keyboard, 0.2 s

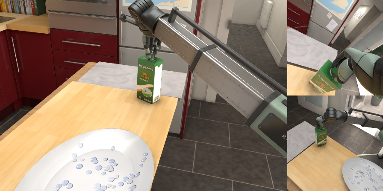R 41 376 1039, 0 100 1, 48 -1 88, 17, tips 8 30 123, 24 59 124, 7 64 125, -10 43 56. Camera 612, 2 48 88, 100 -4 0

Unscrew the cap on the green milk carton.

> r1 w1 q15 x14 thumb 0 -4 2 index 0 1 1 middle 0 1 1
